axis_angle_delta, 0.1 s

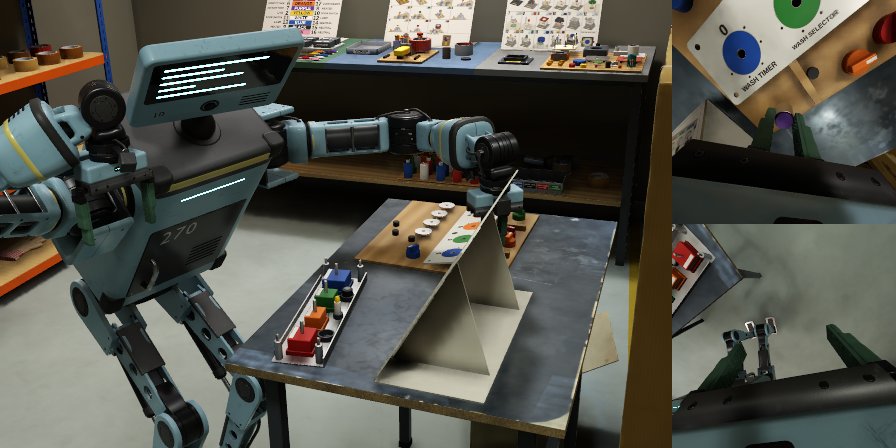R 342 -323 278, 0 0 -100, 0 -100 0, 110. L 607 421 64, 0 1 -100, 53 85 0, 24. Base. Camera 1480 -999 776, -64 67 -37, 74 67 -4

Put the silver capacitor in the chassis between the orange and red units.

right position: 0.0 0.0 0.0
left position: -0.4 -0.3 4.9; rotation: 0.00 0.00 -1.00 0.5; gripper: 0.0
base: 0.0 0.0 0.0
